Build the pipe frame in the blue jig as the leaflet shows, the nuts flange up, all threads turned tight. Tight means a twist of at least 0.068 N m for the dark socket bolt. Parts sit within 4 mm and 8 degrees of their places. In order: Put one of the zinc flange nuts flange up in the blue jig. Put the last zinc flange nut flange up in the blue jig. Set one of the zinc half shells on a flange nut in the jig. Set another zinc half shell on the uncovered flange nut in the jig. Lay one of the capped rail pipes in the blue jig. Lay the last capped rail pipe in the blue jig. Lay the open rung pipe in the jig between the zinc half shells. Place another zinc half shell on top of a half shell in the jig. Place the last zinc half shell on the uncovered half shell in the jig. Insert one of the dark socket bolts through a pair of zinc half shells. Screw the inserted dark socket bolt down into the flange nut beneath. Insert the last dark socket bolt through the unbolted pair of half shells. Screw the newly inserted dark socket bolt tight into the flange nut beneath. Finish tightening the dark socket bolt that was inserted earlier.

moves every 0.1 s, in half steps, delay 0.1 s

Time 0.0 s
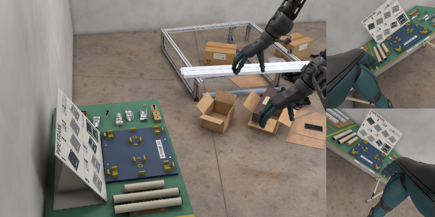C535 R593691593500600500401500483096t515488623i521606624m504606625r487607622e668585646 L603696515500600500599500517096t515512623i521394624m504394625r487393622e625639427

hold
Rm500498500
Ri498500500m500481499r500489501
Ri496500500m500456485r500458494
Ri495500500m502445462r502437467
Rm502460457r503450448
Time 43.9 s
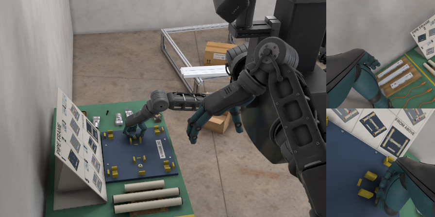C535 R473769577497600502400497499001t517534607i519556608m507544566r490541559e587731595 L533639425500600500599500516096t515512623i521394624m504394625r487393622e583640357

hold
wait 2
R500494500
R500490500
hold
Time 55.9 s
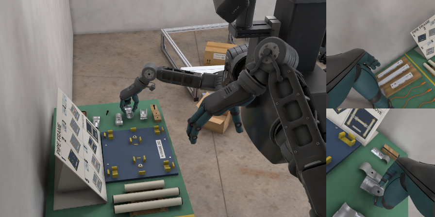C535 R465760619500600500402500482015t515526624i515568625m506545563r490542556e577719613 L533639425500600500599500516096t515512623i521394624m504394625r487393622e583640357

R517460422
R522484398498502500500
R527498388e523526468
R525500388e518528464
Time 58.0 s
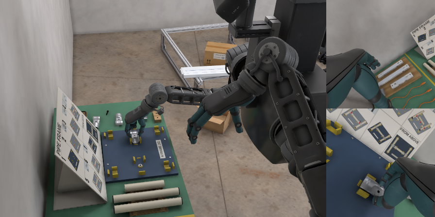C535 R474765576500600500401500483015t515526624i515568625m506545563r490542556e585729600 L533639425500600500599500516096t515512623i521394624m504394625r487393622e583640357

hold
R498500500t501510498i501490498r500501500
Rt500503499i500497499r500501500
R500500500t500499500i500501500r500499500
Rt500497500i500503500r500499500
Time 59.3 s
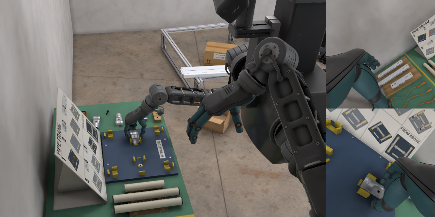C535 R474765576500600500401500483027t515518624i515576625m506544573r490540565e585729600 L533639425500600500599500516096t515512623i521394624m504394625r487393622e583640357

Rm500500501
hold
R500492502
R501476506
R503466528500502500500
R509468561500506500500
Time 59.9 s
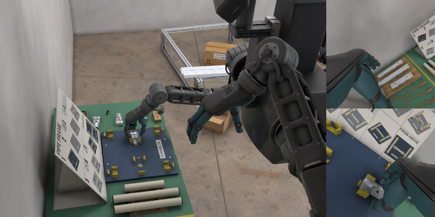C535 R474762577500600500401500483027t515518624i515576625m506544574r490540566e585728601 L533639425500600500599500516096t515512623i521394624m504394625r487393622e583640357

R515478593500508500500
R520490610500508500500
R521496616502508500500
R519500617502510500500
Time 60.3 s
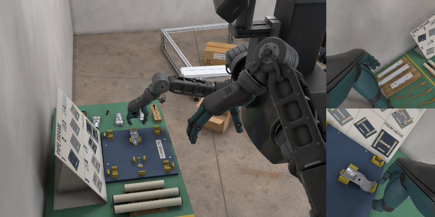C535 R478758598500600500401500489027t515518624i515576625m506544574r490540566e591723607 L533639425500600500599500516096t515512623i521394624m504394625r487393622e583640357

R517502609500510500500
R515508597500508500500
R513516573502506500500
R506526544
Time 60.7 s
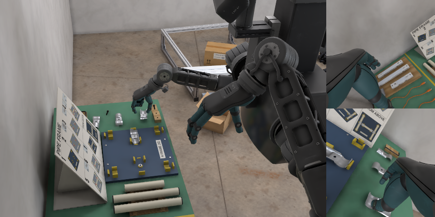C535 R481759616500600500400500494027t515518624i515576625m506544574r490540566e594719609 L533639425500600500599500516096t515512623i521394624m504394625r487393622e583640357

R503526518
hold
hold
R500500500
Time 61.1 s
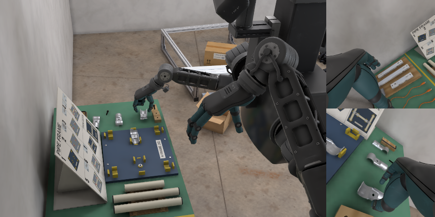C535 R482763620500600501400500495027t515518624i515576625m506544574r490540566e594720609 L533639425500600500599500516096t515512623i521394624m504394625r487393622e583640357

hold
hold
R500510500498500498500
R500522502
R500526502
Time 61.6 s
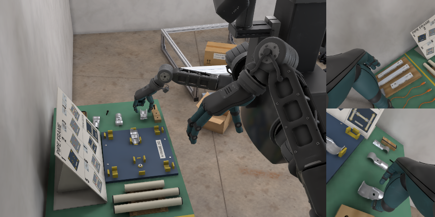C535 R482765620501600500400501495027t515518624i515576625m506544574r490540566e594720609 L533639425500600500599500516096t515512623i521394624m504394625r487393622e583640357

R502524500
hold
R500506500
hold
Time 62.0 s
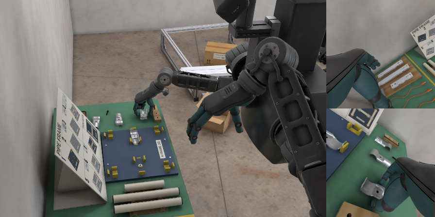C535 R482768620501600500400501495027t515518624i515576625m506544574r490540566e594720608 L533639425500600500599500516096t515512623i521394624m504394625r487393622e583640357

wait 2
Rt500505500i500495500
hold
Ri500495500
Rt500504500i500495500
Ri500495500
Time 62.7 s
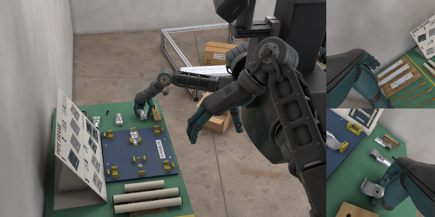C535 R482768620501600500400501495019t515523624i515570625m506544574r490540566e594720608 L533639425500600500599500516096t515512623i521394624m504394625r487393622e583640357

Rt500504500i500495500
Rt500499500i500499500
Rt500505499i500495499m500500499
Rt500511497i501490497m500500497r500500497
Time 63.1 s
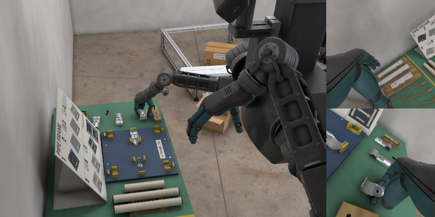C535 R482768620501600500400501495016t515524624i515568625m506544573r490540566e594720608 L533639425500600500599500516096t515512623i521394624m504394625r487393622e583640357

Rt501515496i502486496
Rt501513497m500500497r500500497
Rt501513497i502486496m500500497r500500497
Rm500500497
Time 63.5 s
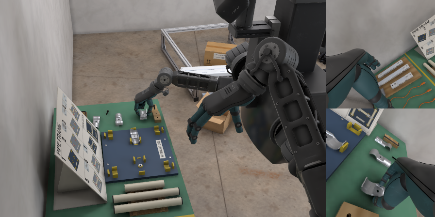C535 R482768620501600500400501495015t515526624i516567625m506544570r490540562e594720608 L533639425500600500599500516096t515512623i521394624m504394625r487393622e583640357

Rm500500497r500500497
Rm500500497r500501497
hold
Ri502487497m500500497r500501498
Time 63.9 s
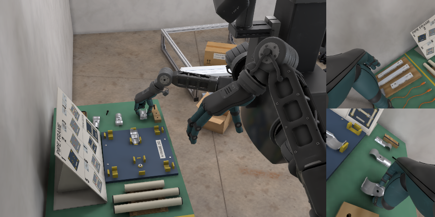C535 R482768620501600500400501495015t515526624i515566625m506544566r490541558e594720608 L533639425500600500599500516096t515512623i521394624m504394625r487393622e583640357

R500496500
R500484500m500501498r500501498
R500466498
R500444488e500498502
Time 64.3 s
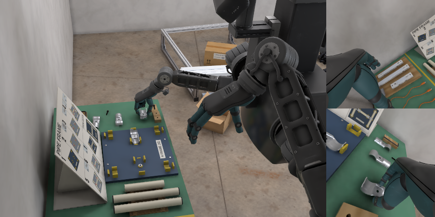C535 R482765620501600500400501495015t515526624i516567625m506545564r490542556e594720609 L533639425500600500599500516096t515512623i521394624m504394625r487393622e583640357

R501432469e500498502
R501446437500498500500
R500470411498496500500
R501490392498496500500
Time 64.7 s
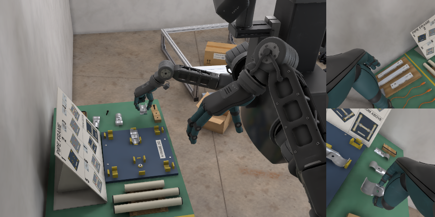C535 R482755609501600500400501494015t515526624i516567625m506545564r490542556e594720608 L533639425500600500599500516096t515512623i521394624m504394625r487393622e583640357

R500498388500496500500
R500500386500494500500
R500500388
R502500386498496500500
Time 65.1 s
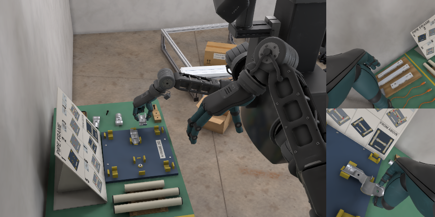C535 R482755587501600500400501491015t515526624i516567625m506545564r490542556e593724604 L533639425500600500599500516096t515512623i521394624m504394625r487393622e583640357

R500498386498496500500t502513497i501487496m500500499r500501500
R500500386498494500500
R500500388
R502500388500496500500
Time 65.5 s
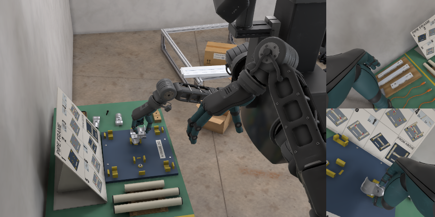C535 R482755561501600499401500488015t516525624i515566625m506545563r490543556e588730597 L533639425500600500599500516096t515512623i521394624m504394625r487393622e583640357

R502498388500494500500
R501500390
R499502394498496500500
R500510409498496498500
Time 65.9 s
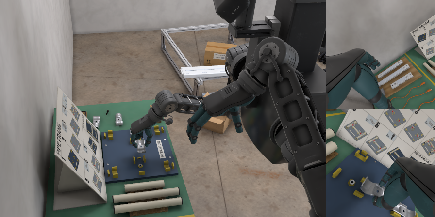C535 R482755539501600499401500485015t516525624i515566625m506545563r490543556e581735588 L533639425500600500599500516096t515512623i521394624m504394625r487393622e583640357

R501520427
R500528457500498500500
R500530480
R501520496
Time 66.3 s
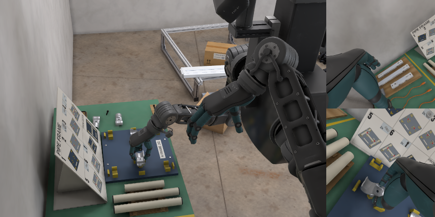C535 R482760531501600499401501484015t516525624i515566625m506545563r490543556e579737582 L533639425500600500599500516096t515512623i521394624m504394625r487393622e583640357

hold
hold
hold
R500504502500494500500
R498508502500490500500
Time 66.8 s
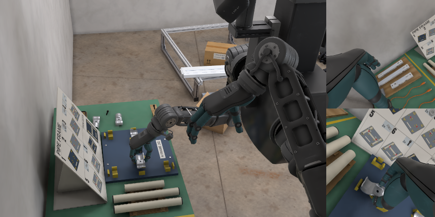C535 R482761531501600499401501484015t516525624i515566625m506545563r490543556e580737583 L533639425500600500599500516096t515512623i521394624m504394625r487393622e583640357

R498516502
R498518500
R502520498
R500516498t500514497
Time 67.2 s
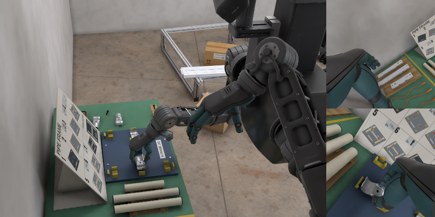C535 R482764531501600499402501479015t516525624i515566625m506545563r490543556e580737584 L533639425500600500599500516096t515512623i521394624m504394625r487393622e583640357

R500510500
hold
hold
Rt500510498i502490498
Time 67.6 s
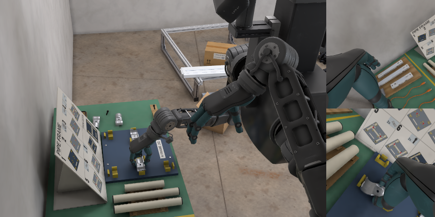C535 R482766531501600499402501480017t515524624i515568625m506545563r490543556e581737584 L533639425500600500599500516096t515512623i521394624m504394625r487393622e583640357

Rt500503499i501497499
Rt500499500i500501500
Rt500497500i499503500
Rt500495500i500505500
Rt500493500i500508500m500499505r500498504
Rt500495500i500506500m500499506r500499505
Rt500498500m500500506r500499505
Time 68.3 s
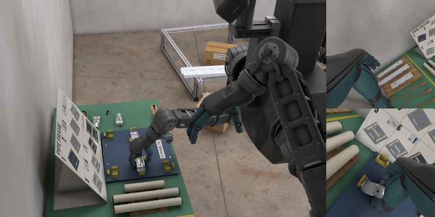C535 R482766531501600499402501480026t515518624i515575625m506544567r490542559e581737584 L533639425500600500599500516096t515512623i521394624m504394625r487393622e583640357

Rm500500506r500499505
Rm500500505r500499505
Rm500500504r500499504
hold
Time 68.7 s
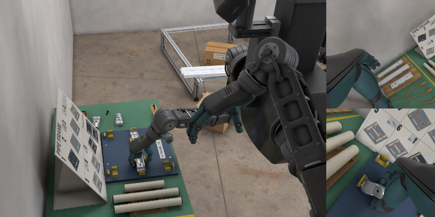C535 R482766531501600499402501479027t515518624i515576625m506544574r490540566e581737584 L533639425500600500599500516096t515512623i521394624m504394625r487393622e583640357

hold
R500490500
R500476500
R500460500
R500452500
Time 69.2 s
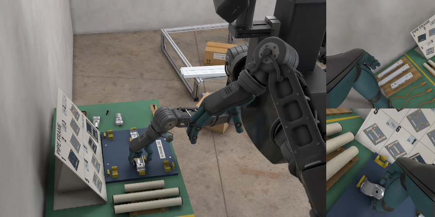C535 R482762531501600499402501479027t515518624i515576625m506544574r490540566e579737584 L533639425500600500599500516096t515512623i521394624m504394625r487393622e583640357

R500458500
R500470500
R500484500
hold
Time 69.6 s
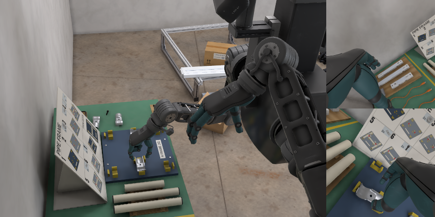C535 R482755531501600499402501479027t515518624i515576625m506544574r490540566e577737583 L533639425500600500599500516096t515512623i521394624m504394625r487393622e583640357

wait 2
Rt500499500i500501500m500500501
Rt500493502i502509502m499501512
Rt500482501i504520501m498509532
Rt500476499i506521500m499538546
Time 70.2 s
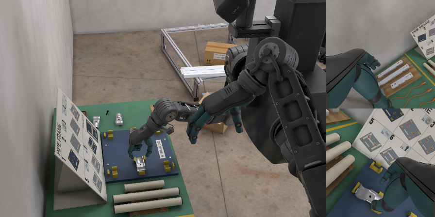C535 R482755531501600499402501479035t515513625i516582627m506543582r490540566e577737583 L533639425500600500599500516096t515512623i521394624m504394625r487393622e583640357

Rt500478497i506517498m501559536
Ri505511498m502544518
Rm502525502
Rm500511499
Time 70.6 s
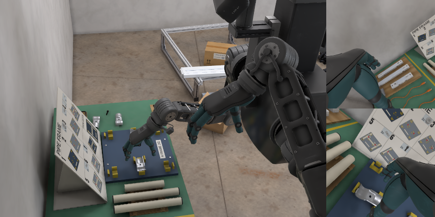C535 R482755531501600499402501479096t515489623i523605625m506599626r490540566e577737583 L533639425500600500599500516096t515512623i521394624m504394625r487393622e583640357

Rt500499500
hold
Rt500502501i500498501m500498500
R499496492t500517502i500486501m500487501
